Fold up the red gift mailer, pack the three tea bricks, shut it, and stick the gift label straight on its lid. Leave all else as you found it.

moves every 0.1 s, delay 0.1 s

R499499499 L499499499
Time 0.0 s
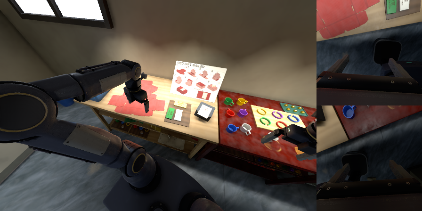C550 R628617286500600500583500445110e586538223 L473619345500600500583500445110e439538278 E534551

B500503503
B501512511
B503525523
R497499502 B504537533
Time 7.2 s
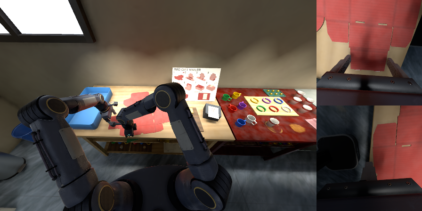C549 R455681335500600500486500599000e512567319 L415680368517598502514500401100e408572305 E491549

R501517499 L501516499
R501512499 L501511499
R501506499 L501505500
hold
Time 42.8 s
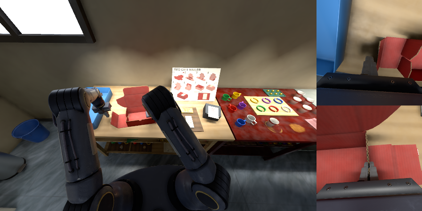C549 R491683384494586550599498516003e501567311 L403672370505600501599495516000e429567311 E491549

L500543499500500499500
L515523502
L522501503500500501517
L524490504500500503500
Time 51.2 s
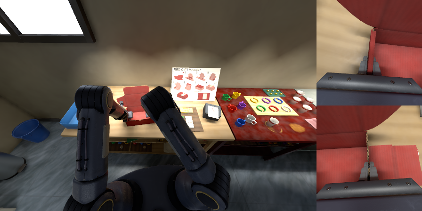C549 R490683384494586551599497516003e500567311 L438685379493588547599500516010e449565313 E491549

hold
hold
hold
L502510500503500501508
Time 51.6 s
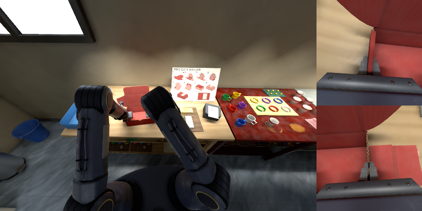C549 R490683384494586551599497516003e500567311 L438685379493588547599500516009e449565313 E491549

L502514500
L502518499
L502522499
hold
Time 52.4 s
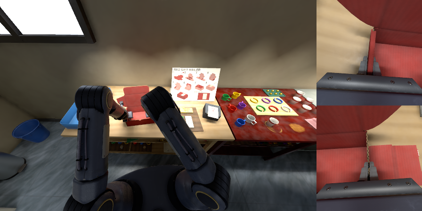C548 R490683385494586551599497516003e500568312 L438685379493588547599499516010e448566314 E491549

L502509500
L502505501
L502503501
L502502501
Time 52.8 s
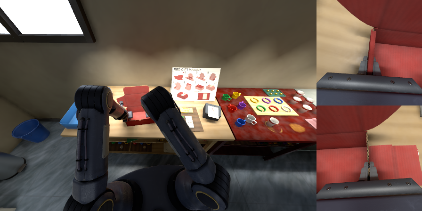C549 R490683384494586551599497516003e501567311 L438685379493588547599499516009e449565313 E491549

hold
hold
L502508500503500501508
L502514500
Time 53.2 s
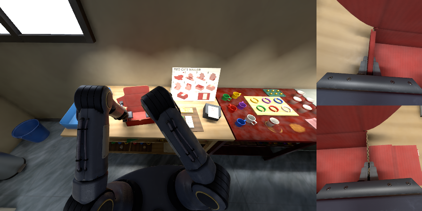C549 R490683384494586551599497516003e500567311 L438685379493588547599500516009e449565313 E491549

L502519500
L502523499
L502524499
hold
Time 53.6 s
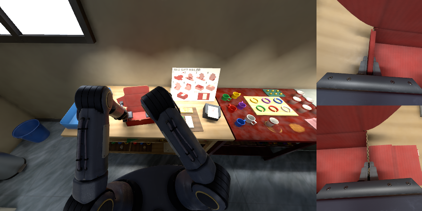C548 R490683385494586551599497516003e500568312 L438685379493588547599499516010e448566314 E491549

hold
R502504499499500497516 L502517499503500501490
R503501498499500498500 L502511499
R504493496496500502500 L502509499
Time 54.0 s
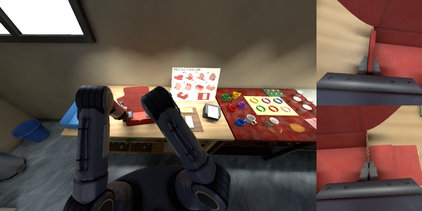C549 R490683384494586551599498516003e501567311 L438685379493588546599499516010e449565313 E491549

R505481494493500508511
R506469493492499517500
R506465493491499524500
R512468497489498523489e603489519
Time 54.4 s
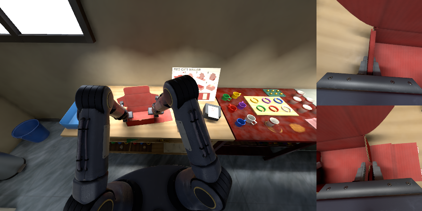C549 R492674382478587543597517515019e519559316 L438685378493588547599500515009e449565313 E491549

R526476505486495518500e593505515
R539487511483493512494e572517514
R550498515480492503500e541521514
R552507515480492492500e507521517 L499509500
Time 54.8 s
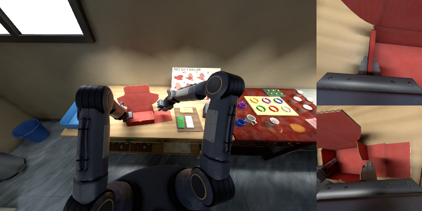C549 R505666385456587521590542514000e556560322 L438685378493588547599500515009e449565313 E491549

R542517512486494477500e469515516 L499506500
R532520509492497468500 L497504499
R520514506497498472500 L490504498
R513508504499499481500 L483504497
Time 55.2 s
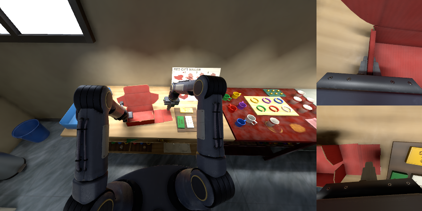C549 R522673390487599501598513515000e549566328 L438685378493588547599500516009e448565312 E491549

R505503501500500490500 L481504497
L482505497
L489508498
L495510499
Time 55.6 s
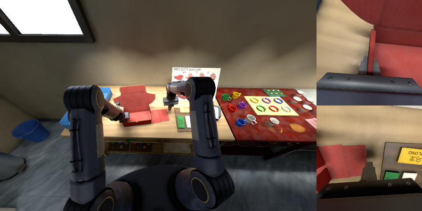C549 R525674390500600500599500515000e540568330 L432685377493588548599500516009e442564312 E491549

L497510500
hold
L497510500504501501500
hold
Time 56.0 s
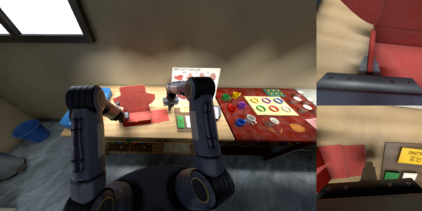C549 R524674390500600500599500515000e540568330 L431685377493588546599500516009e442565312 E491549

hold
R502509499501500495500
R504517499501501491500
R502522499501501493500
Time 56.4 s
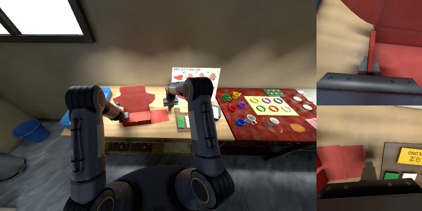C549 R525677390504600501599495515000e538569330 L431685377493588547599500516009e442565312 E491549

R501521499501500496500
R500519499
R498515499
R496508499
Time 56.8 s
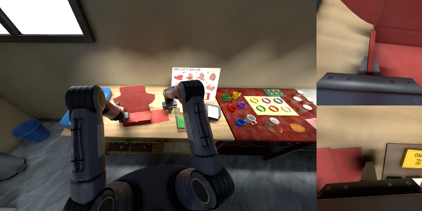C549 R526687390510600501598490515000e533575333 L431685377493588546599500516009e442565312 E491549

R494502498
R492500498
R493499498
R495496499
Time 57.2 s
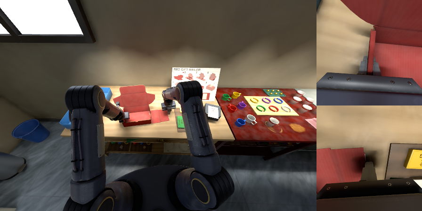C549 R524687390510599502598490515000e532576333 L431685377493588547599500516009e442565312 E491549

R496491499500500502500
R495485498500500503500
R492480497499500505500
R486476497499500506500
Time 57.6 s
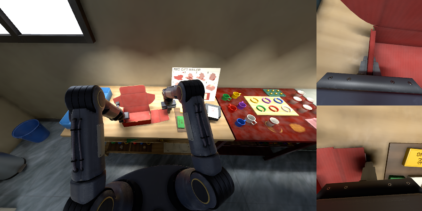C549 R523683390508600502599492515000e533573332 L431685377493588547599500516009e442565312 E491549

R480474496499500506500
R472476495499500505500
R466480494
R460487493
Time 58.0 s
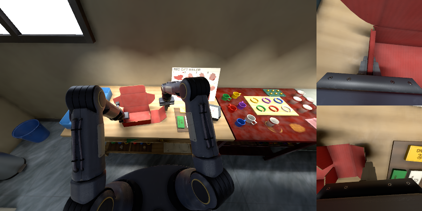C549 R515672389501600500599499514000e534568329 L431685377493588546599500516009e442565313 E491549

R460496493
R463502494500500501500
R467509494
R474513495
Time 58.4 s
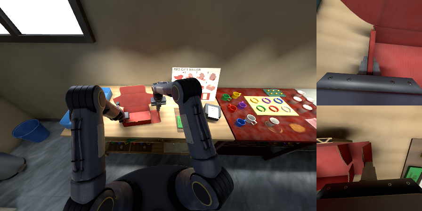C549 R498672386500600500599500514000e525569327 L431685377492588546599500516009e442565312 E491549

R484510497
R509489501
R534469505
R552475507500500502500
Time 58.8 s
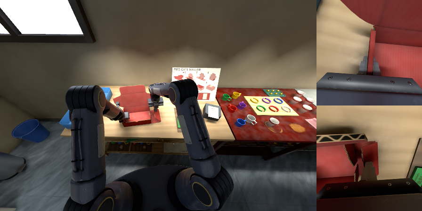C549 R498671386500600500599500514000e524570327 L431685377493588546599500516009e443565312 E491549

R556495508499500504500
R548517507499500505500
R534533505500500504500
R514543501500500502500
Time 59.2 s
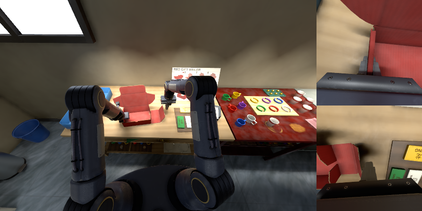C549 R520672390494600499599506514000e540566328 L431685377493588546599500516009e442565312 E491549

R499543499
R486524497
R479499497500500500517
R476490496501500498500
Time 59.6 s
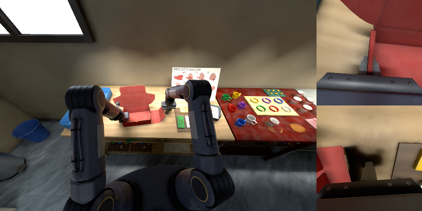C549 R518685389493600499599507514000e540574334 L431685377493588546599500516009e442565312 E491549

R479492496501500496534
R487498497500500495500
R496505499500500496500
R500510500
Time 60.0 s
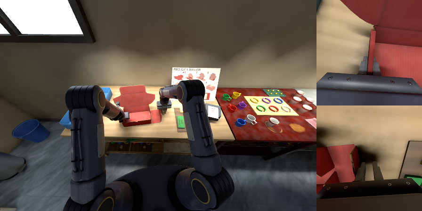C549 R512683388498600500599502514026e533573332 L431685377493588546599500516009e442565312 E491549

R500510500501500499500
R500506499
hold
hold
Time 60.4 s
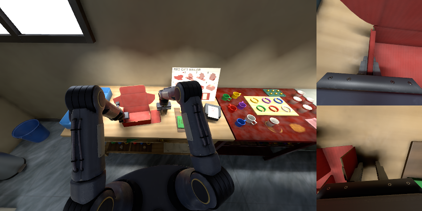C549 R512687388500600500599500514034e531575333 L431685377493588546599500516009e442565312 E491549

hold
R497500499
R495501498
R495501498
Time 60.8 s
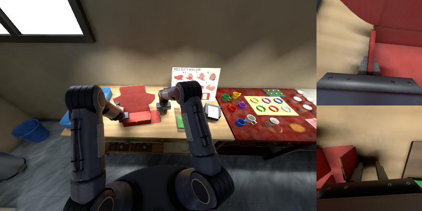C549 R511687388500600501599500514034e530575333 L431685377493588546599500516009e442565312 E491549

R496499498
R496495498
R496489498500500501500
R494483499503500505500
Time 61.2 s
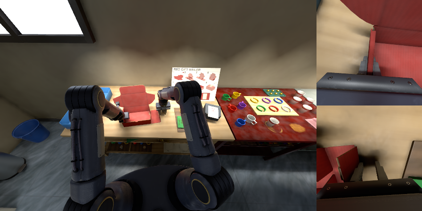C549 R510685388500600501599500514033e530575332 L431685377493588546599500516009e442565312 E491549

R491479499506500510500
R487478499509501519500
R483480498511503527500 L498510500
R480481498512505533500
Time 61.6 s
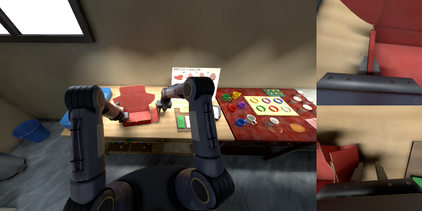C549 R507677388480597511597519514033e538568329 L431685377493588547599500516009e442565312 E491549

R479483499513507534500
R478485499513509533500
R477486499511510529500
R477489499507508521500
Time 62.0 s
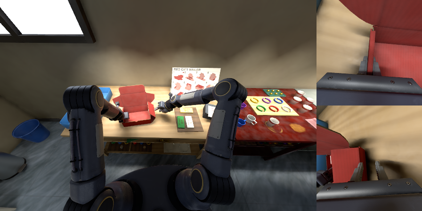C549 R498671387440573533579560511034e570572329 L431685377493588547599499516009e441565312 E491549

R476492498504505513500
R473496496503502503500
R473499495502500493500
R476502495502500486500
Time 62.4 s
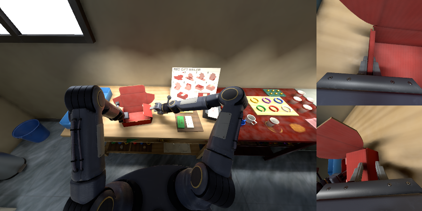C549 R486668386435564541573567511034e575580332 L431685377493588547599500516009e441565312 E491549

R481503496502500483500
R486505497502500481500
R492507499503500479500
R495508499503500478500
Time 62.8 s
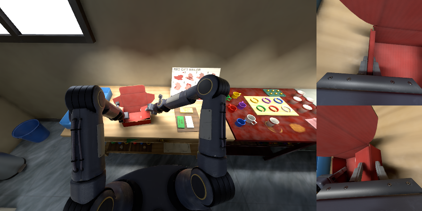C549 R480670385455578544589544513035e542563326 L431685377492588546599500516009e442565313 E491549

R497512499503500477494
R499515500503500477495
R500516500503500479491
R501516500503500483500
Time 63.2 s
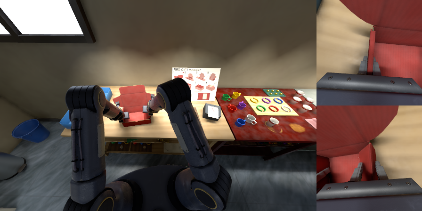C549 R480675385479585548598516514032e513561315 L431685377492588546599500516009e443565313 E491549

R503517500502500488490
R507517501501500493500
R508515500499500497490
R506514500499500499490
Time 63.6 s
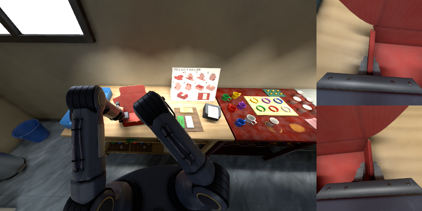C548 R482680386492586551599501515019e495569307 L431685378492588546599500516009e443565313 E491549

R504510499499500499492
R502507499499501499494
hold
R500505498499500500500
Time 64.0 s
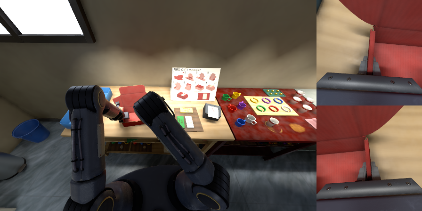C549 R483682386493586550599500514010e494570308 L431685377492588546599500516009e442565313 E491549

hold
hold
hold
hold
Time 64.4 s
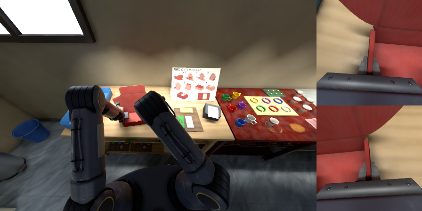C549 R483682386492586550599500515010e495570309 L431685377493588547599500516009e442565313 E491549

R500511498
R500517498
R500519497
R500519497
